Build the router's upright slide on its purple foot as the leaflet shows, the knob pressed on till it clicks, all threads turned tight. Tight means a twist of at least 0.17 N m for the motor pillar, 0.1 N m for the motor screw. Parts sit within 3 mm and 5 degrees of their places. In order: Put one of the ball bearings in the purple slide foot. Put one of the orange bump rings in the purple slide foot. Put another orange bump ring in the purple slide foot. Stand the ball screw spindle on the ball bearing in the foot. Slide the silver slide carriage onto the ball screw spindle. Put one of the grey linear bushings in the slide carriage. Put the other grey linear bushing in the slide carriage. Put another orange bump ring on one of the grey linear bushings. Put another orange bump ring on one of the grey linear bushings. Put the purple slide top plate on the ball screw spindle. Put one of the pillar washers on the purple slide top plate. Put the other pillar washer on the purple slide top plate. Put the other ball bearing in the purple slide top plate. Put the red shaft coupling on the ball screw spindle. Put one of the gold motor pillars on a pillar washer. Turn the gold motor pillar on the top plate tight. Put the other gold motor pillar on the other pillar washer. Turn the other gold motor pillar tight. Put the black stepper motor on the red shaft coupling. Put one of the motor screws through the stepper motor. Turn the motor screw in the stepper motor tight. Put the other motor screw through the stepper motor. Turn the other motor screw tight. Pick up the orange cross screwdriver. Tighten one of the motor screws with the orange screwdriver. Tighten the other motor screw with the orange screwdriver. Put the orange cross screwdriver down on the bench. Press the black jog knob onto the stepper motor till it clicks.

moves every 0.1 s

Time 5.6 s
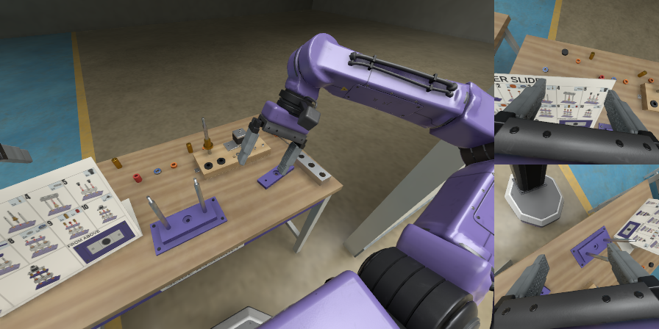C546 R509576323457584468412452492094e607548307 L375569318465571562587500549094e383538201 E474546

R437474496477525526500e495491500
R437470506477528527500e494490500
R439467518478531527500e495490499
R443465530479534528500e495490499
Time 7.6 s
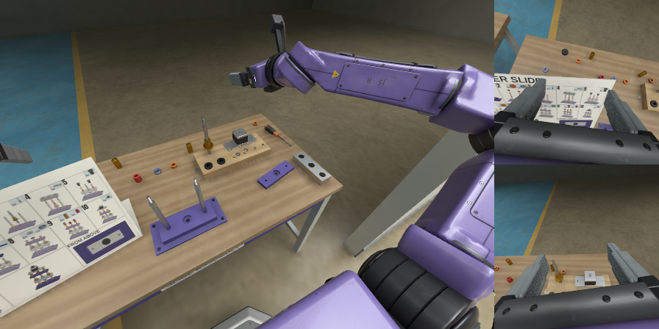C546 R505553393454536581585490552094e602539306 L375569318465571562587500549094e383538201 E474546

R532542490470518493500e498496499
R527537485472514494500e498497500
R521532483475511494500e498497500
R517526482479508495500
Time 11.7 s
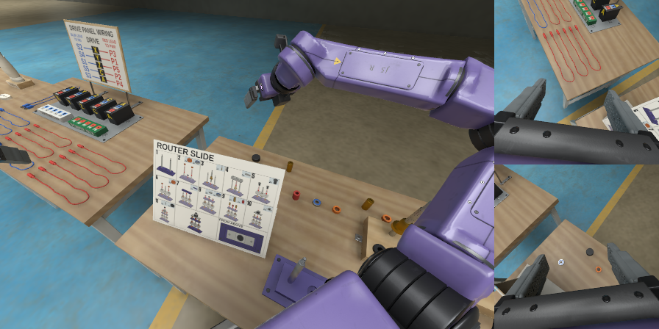C546 R515569386474571566593500537094e601537306 L375569318465571562587500549094e383538201 E474546

L501500501 B500500543
R502500500 B500500530
B500500516
R503500500 L502500502
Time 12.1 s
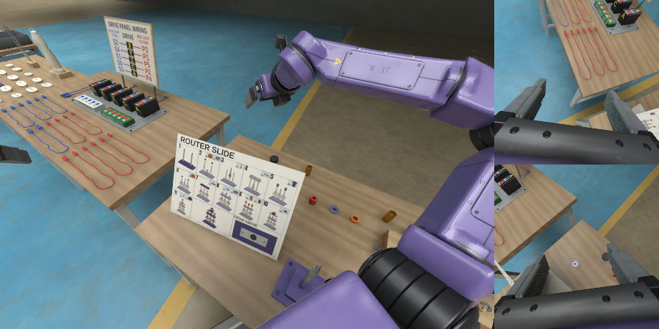C546 R515569386474571566593500537094e601537306 L375569318465571562587500549094e383538201 E474546

hold
hold
hold
hold
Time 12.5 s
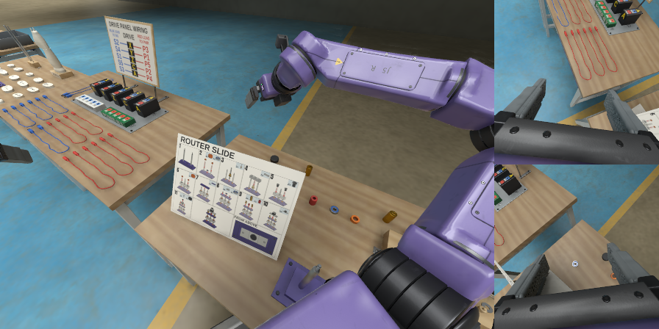C546 R515569386474571566593500537094e601537306 L375569318465571562587500549094e383538201 E474546

hold
E509501
E532505
E563509
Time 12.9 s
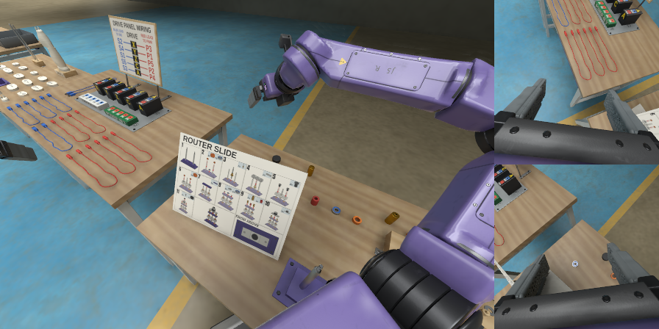C547 R520569385476571566594500534094e603537303 L378569322467571563588500547094e382538205 E476546

E588513
E594514
E575511
hold
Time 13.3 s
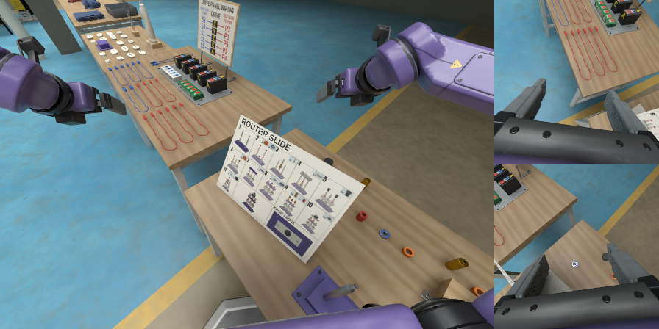C550 R571568371500571571600500501094e622537265 L416568360490571570599500514094e380537248 E496549

hold
hold
hold
hold
hold
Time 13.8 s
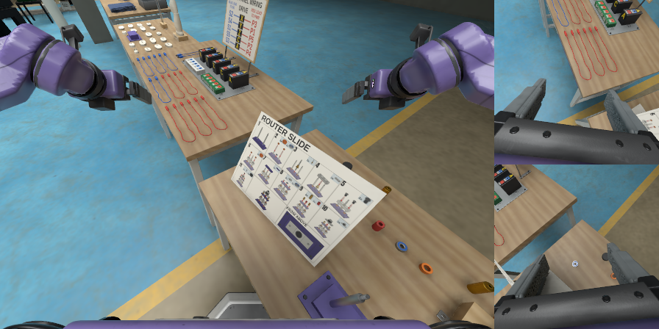C550 R581568366505571570600500493094e624536257 L425568366495571571600500507094e382537257 E500550

hold
R499507502500497500460e504508502
R497515504500494500500e509518505
R495530507501488500500e515532508
R494543510502483500500e517538508
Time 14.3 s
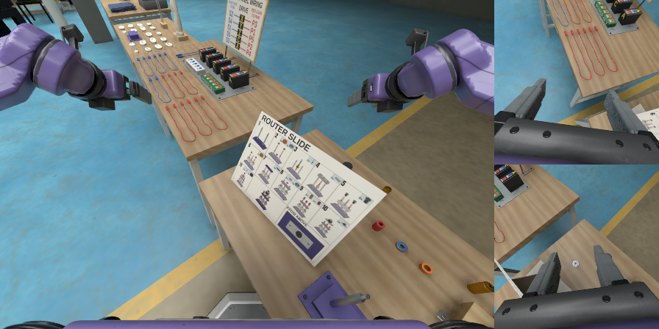C550 R580570366503571571600500496054e625540258 L425568366495571571600500507094e382537257 E500550

R493554512502479501500e516539506
R492560513502477501500
R491562513502475501500
R490563513502475501500
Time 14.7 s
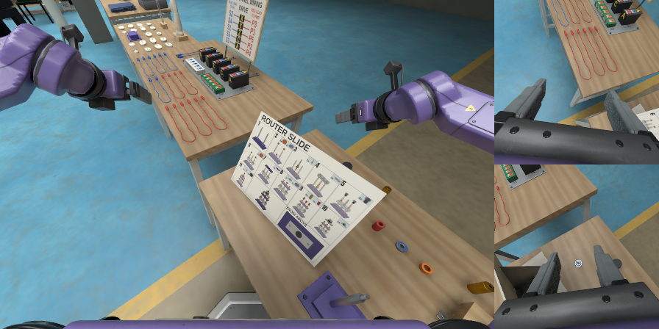C550 R578588370485570570598500520054e629551260 L425568366495571571600500507094e382537257 E500550

R490563513503474501500
R491564513503474501500
R491564513503474501500
R492564512502475502500
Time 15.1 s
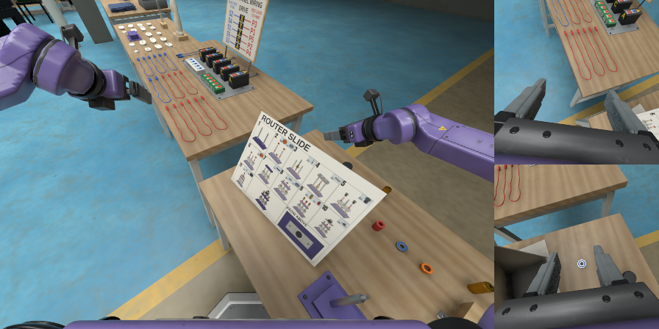C550 R575607374467568565589500546054e630557264 L425568366495571571600500507094e382537257 E500550

R491563512502475502500
R491564512502475502500
R491564512503475502500
R492564512503475502500
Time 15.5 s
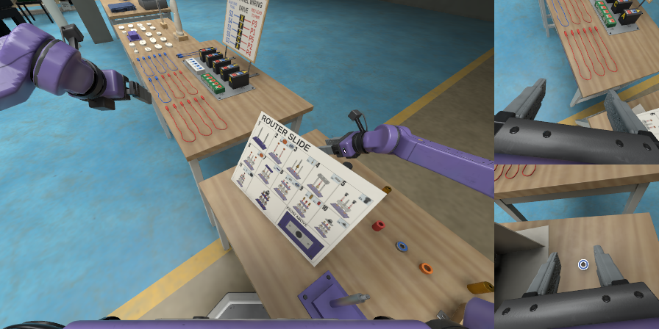C550 R572626378450567555574501567054e628565272 L425568366495571571600500507094e382537257 E500550

R492560510503477502500
R493555508502480502500
R494544506502485502500
R496534504501490501500
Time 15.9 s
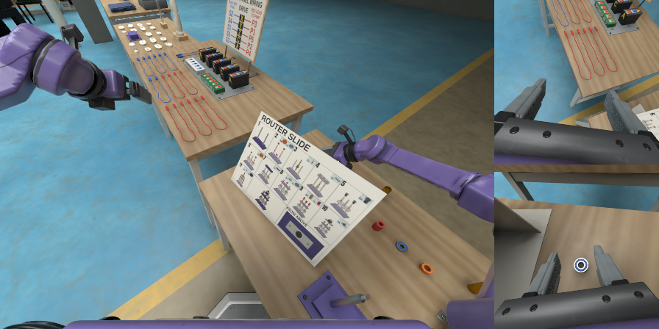C550 R570643381438565544558500582054e623577281 L425568366495571571600500507094e382537257 E500550

R497521502
hold
hold
hold
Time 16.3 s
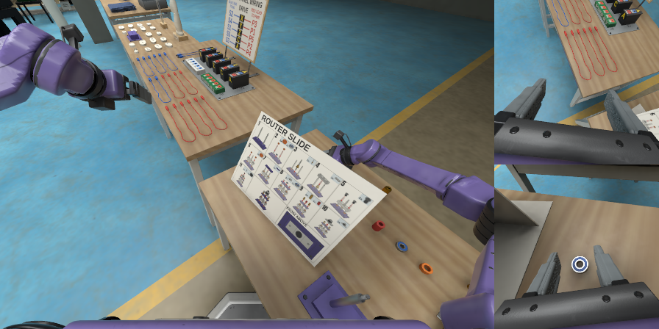C550 R569648381436565541554500584054e621580283 L425568366495571571600500507094e382537257 E500550

hold
R499504501
R498508502
R498513503
R497516503
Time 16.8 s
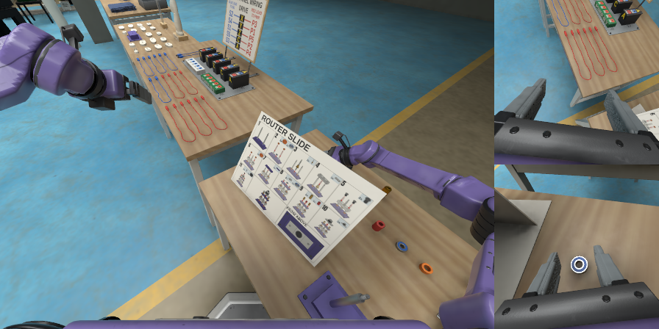C550 R569650382436565541554500584054e620581284 L425568366495571571600500507094e382537257 E500550

R498516502
R499514501501500501500
hold
hold
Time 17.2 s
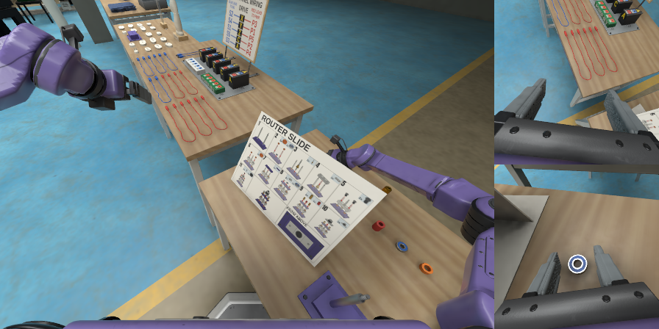C550 R568654382435564541554500584054e619584285 L425568366495571571600500507094e382537257 E500550

R500502500500500500500
R500501500500500500495
hold
R500500500500500500495
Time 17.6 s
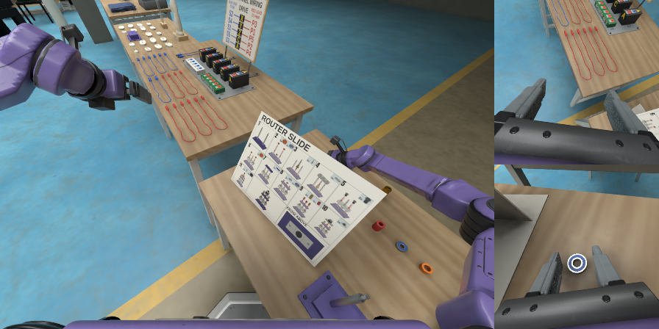C550 R569655382435564541554500584049e619584285 L425568366495571571600500507094e382537257 E500550

hold
R500499500500500500495
hold
R499500500500500500495
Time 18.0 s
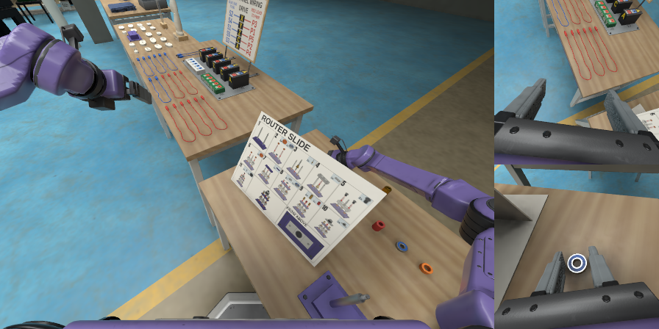C550 R568655382435564541554500584039e619584285 L425568366495571571600500507094e382537257 E500550

hold
R500500500500500500495
hold
R500500500500500500495
hold
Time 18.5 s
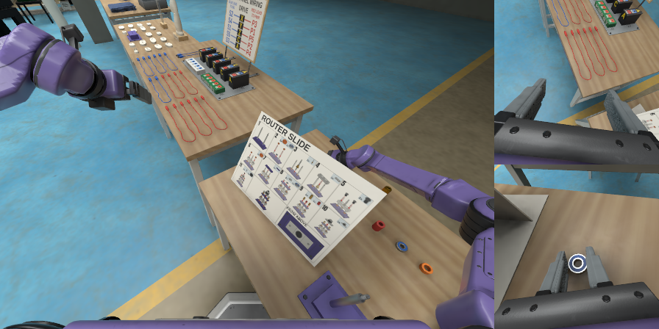C550 R568655382435564541554500584031e619584285 L425568366495571571600500507094e382537257 E500550

R500500500500500500495
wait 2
R500493500
R500484499
R500468500
R500454499
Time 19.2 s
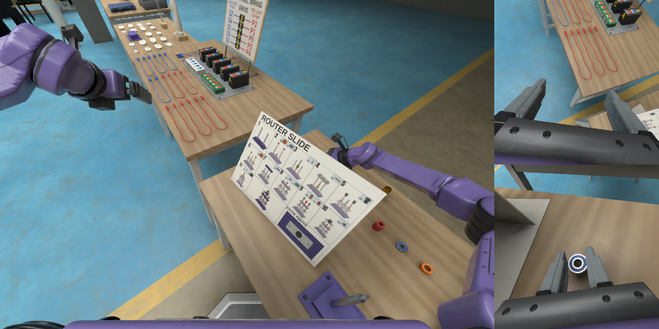C550 R568650382435564542554500584031e620582284 L425568366495571571600500507094e382537257 E500550

R500441500
R500432499
R501428500
R500426499
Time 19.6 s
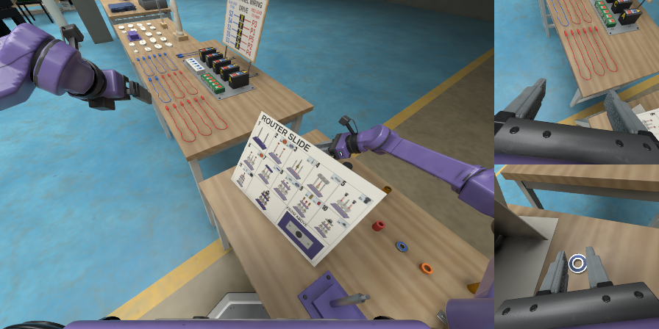C550 R569630382435564542554500584031e623574281 L425568366495571571600500507094e382537257 E500550

R500425500
R500425499
R500425500e500471495
R500426499
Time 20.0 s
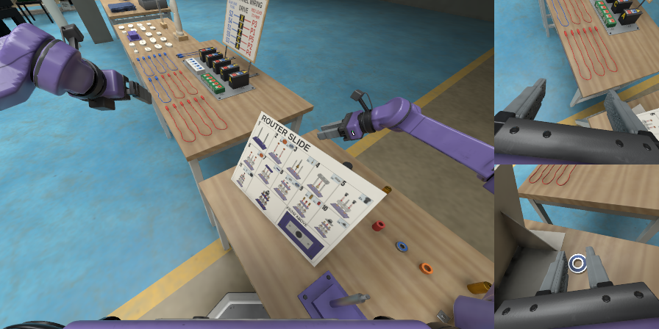C550 R569608382435564542554500584031e624566278 L425568366495571571600500507094e382537257 E500550

R500429500
R500435500
R500448500
R500461500
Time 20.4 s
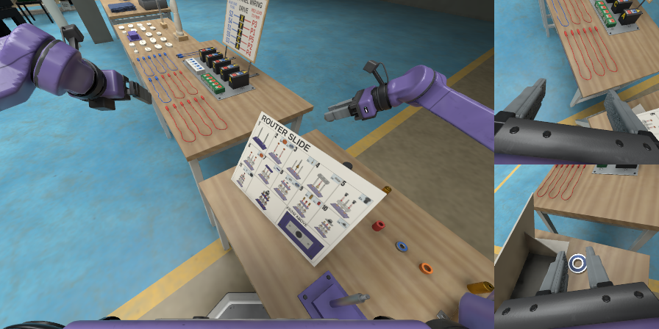C550 R569589382435564541554500584031e623559278 L425568366495571571600500507094e382537257 E500550

R500476500
hold
hold
hold
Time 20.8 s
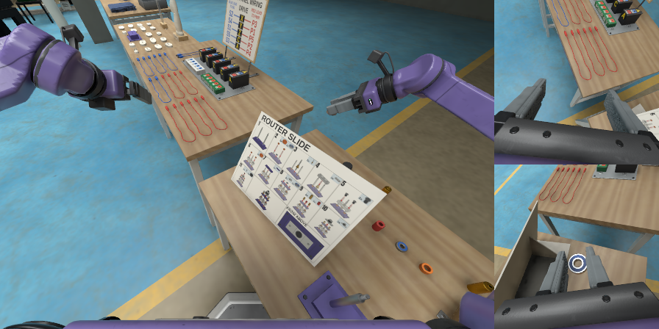C550 R569585382435564541554500584031e623557278 L425568366495571571600500507094e382537257 E500550

hold
hold
B493500496
B480500487
B464501477
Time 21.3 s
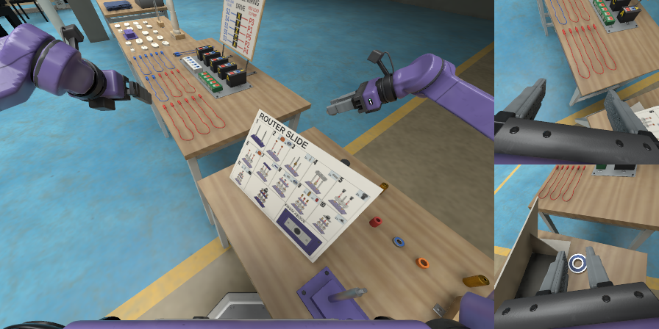C551 R569586382435564541554501584031e622556278 L425569365495571570600500507094e382536256 E500550

R502496493 L502496494 B451501468
B441502462
B435502459
L500500500 B434503457
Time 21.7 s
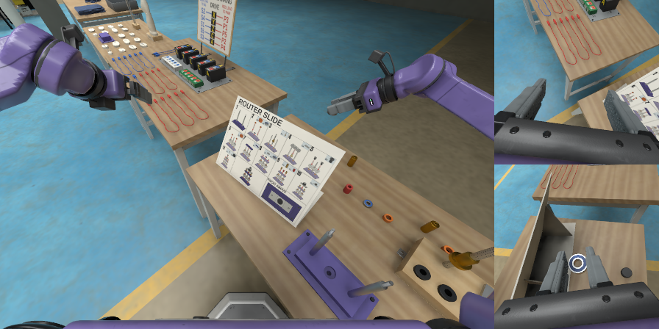C550 R569585382435564542554500584031e622557283 L425568366495571571600500507094e381537259 E500550

B437502460
B443502463
B453501471
B466501478
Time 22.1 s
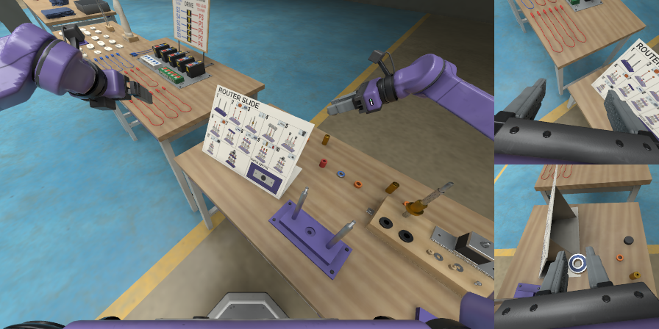C550 R569585382435563542554500584031e622557281 L425568366495570571600500507094e381537259 E500550

B481500489
R498502505 L498503504 B494500492
B500500486
B501500470
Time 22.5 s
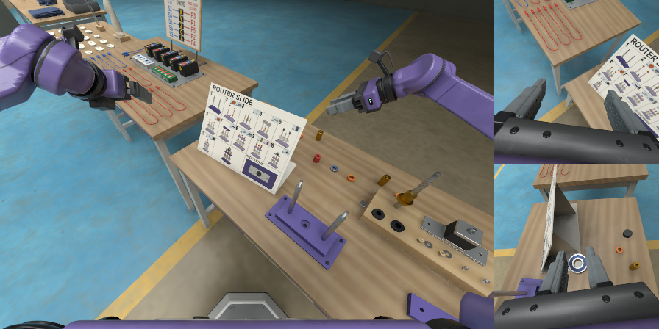C550 R569585382435564541554500584031e623557278 L425568366495571571600500507094e382536255 E500550

R502500500 B500500454
R504499497 L503497497 B500500441
R504499498 L503498499 B500500431
R502500499 L502500501 B500500424
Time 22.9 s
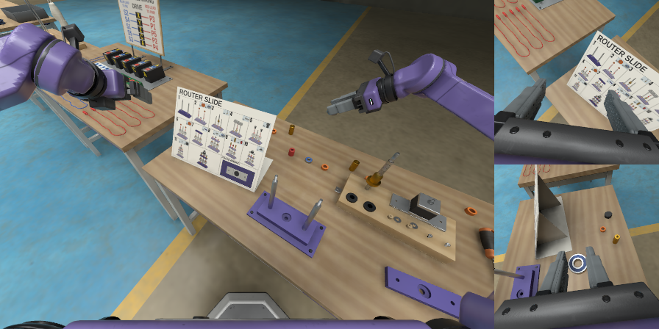C550 R569585382435564541554500584031e623557278 L425568366495570571600500507094e382537258 E500550

R501500500 B500500421
B500500421
B500500423
B500500429
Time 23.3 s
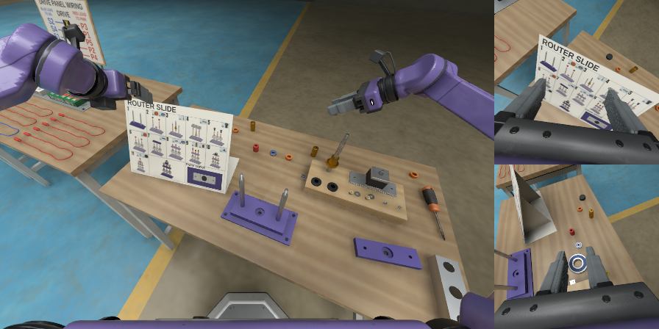C550 R569585382435564541554500584031e621557280 L425568366495571571600500507094e381536254 E500550

B500500439
R498500500 B500500451
B500500465
R497500500 L498500499 B500500480
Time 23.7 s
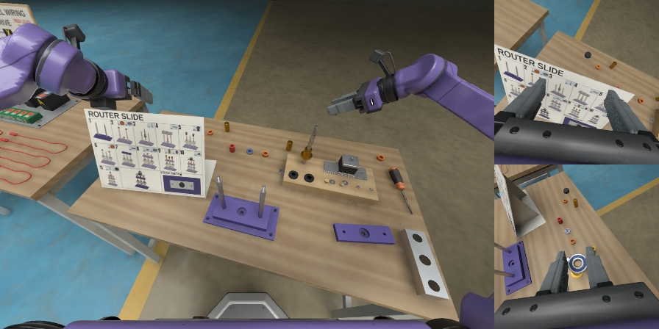C550 R569585382435564541554500584031e622557278 L425568366495571571600500507094e382536257 E500550

hold
R497500501 L497500499
hold
hold
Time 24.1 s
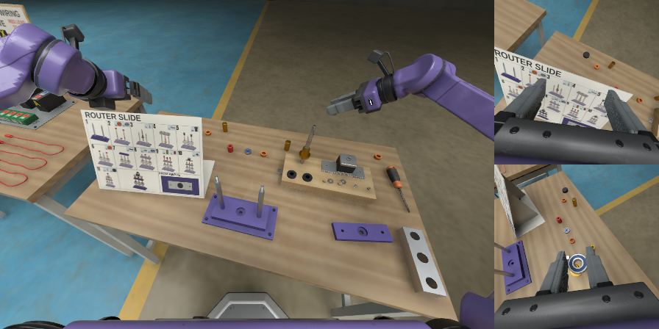C550 R569585382435564541554500584031e623557278 L425568366495571571600500507094e382537257 E500550

hold
hold
R500492500500501500500
R500482500
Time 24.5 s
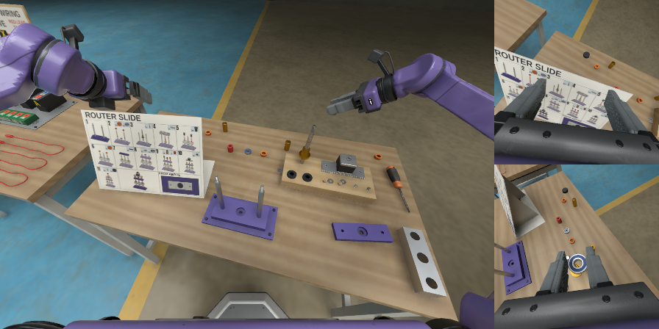C550 R569585382435564541554500584031e622557278 L425568366495571571600500507094e382537257 E500550

R500465500500503500500
R499450500500504500500
R493438501500506500500
R484434502500507500500
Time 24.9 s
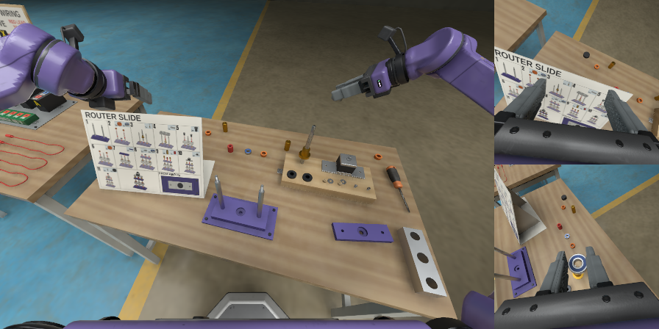C550 R568570382437564544558500582031e621552278 L425568366495571571600500507094e382537257 E500550

R468441503500509500500
R452453504500509500500
R439470505500509500500
R430484505501508500500
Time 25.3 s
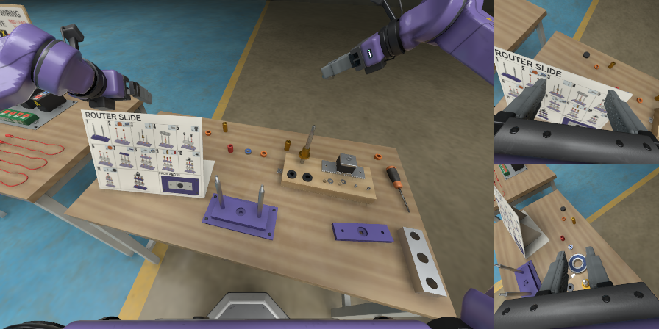C550 R557557384441564549564501577031e615544280 L425568366495571571600500507094e382537257 E500550

R426495505501508500500
R424499505501508500500
R423501504500508500500
R423501502500507500500
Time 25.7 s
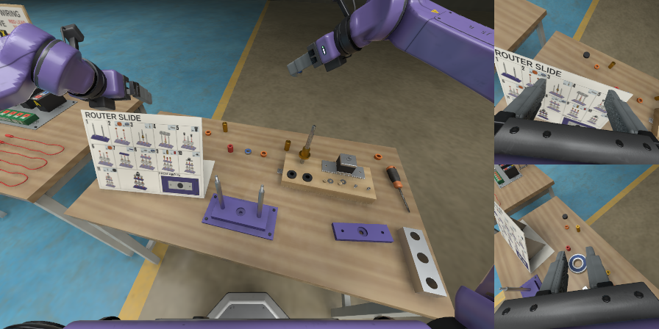C550 R532556385446564554571500571031e607539285 L425568366495571571600500507094e382537257 E500550

R425502495500508500500e461476511
R428502484501508500500e464473503
R438503468501509501500
R449502452501509500500
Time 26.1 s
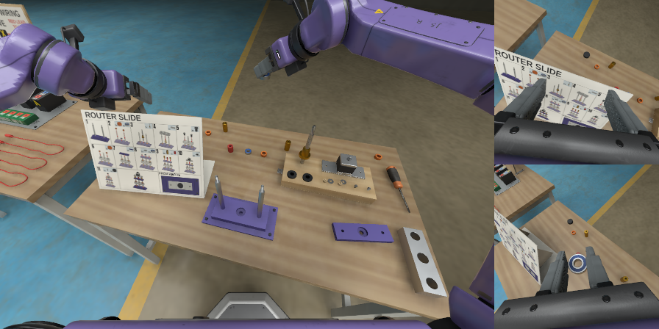C550 R511557381451564559577500564031e596531287 L425568366495571571600500507094e382537257 E500550

R463502439500508500500
R474502431500508500500
R480502427499508500500
R484503426499508500500e500470458
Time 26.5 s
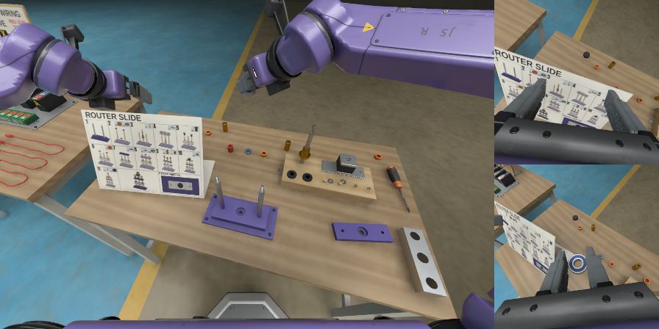C550 R502557361456564563582500558031e594522278 L425568366495571571600500507094e382537257 E500550

R484504425499508500500e501476462
R485507426499508500500e503485472
R486514431499508500500e505496487
R489521440499508500500e503499496
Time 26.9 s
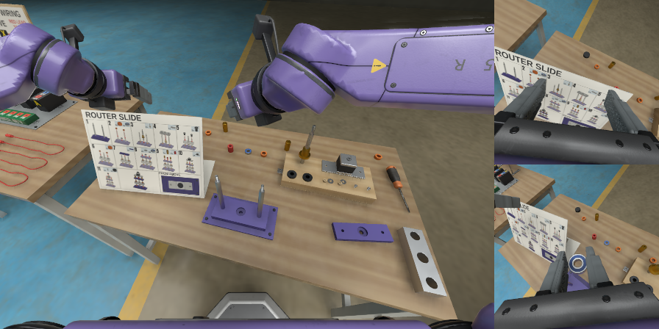C550 R498559339461564566586500551031e595516269 L425568366495571571600500507094e382537257 E500550

R492530454499507500500e499501504
R494537467500506500500e496503511
R496542479500506500500e492504514
R497545487500505500500
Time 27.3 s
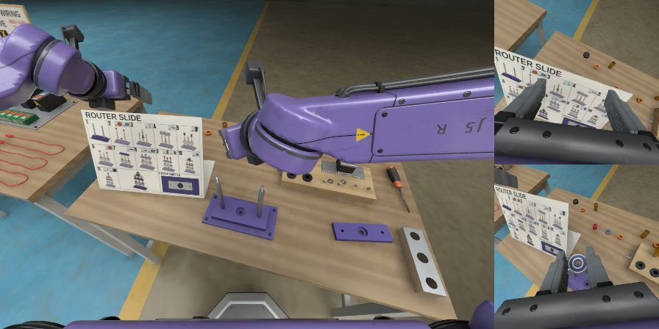C550 R496570329466564569589500545031e594516270 L425568366495571571600500507094e382537257 E500550

R499547493500505500500
R500548497500505500500
R501548499500505500500
R501548500500504500500
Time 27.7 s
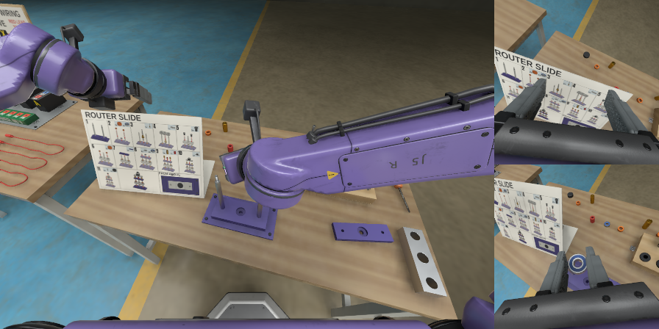C550 R496584328470564570592500540031e589517275 L425568366495571571600500507094e382537257 E500550

R501548500500504500500
R501548500500504500500
R501548499500504500500
R501548499500505500500
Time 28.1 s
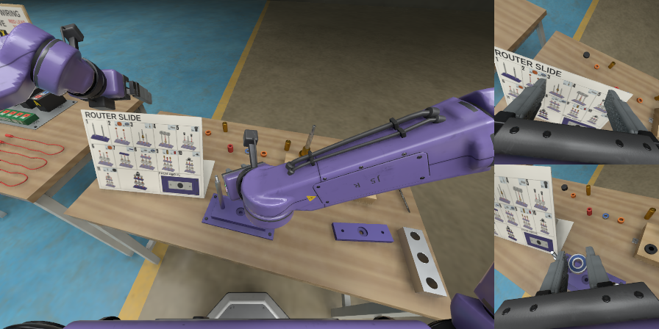C550 R496599328473564572593500536031e583519281 L425568366495571571600500507094e382537257 E500550

R501548499500505500500e470510522
R501549499500505500500e469512522
R501548500500504500500e468515522
R501548500500504500500e469518523
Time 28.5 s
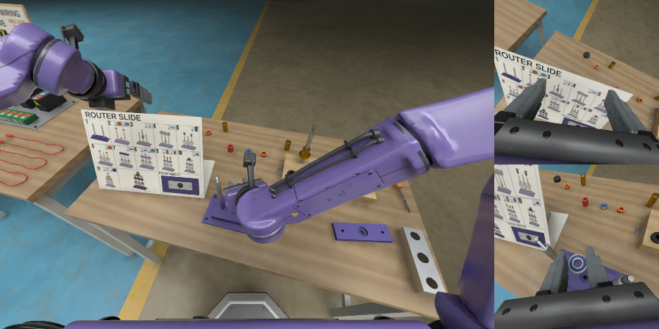C550 R496613328476564573595500531031e573522288 L425568366495571571600500507094e382537257 E500550

R501548500500504500500e469521523
R501548500500504500500e468524523
R501548499500504500500e468526521
R501548499500504500500e468528520
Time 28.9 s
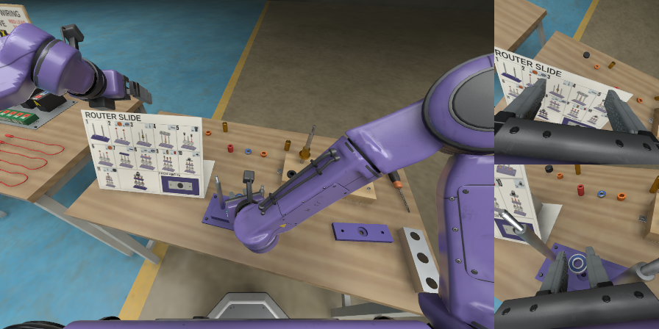C550 R496628328479564574596500527031e564529295 L425568366495571571600500507094e382537257 E500550

R501548499500505500500e469530519
R501547499500505500500e470531517
R501541500e475529514
R501533499500503500500e480524510
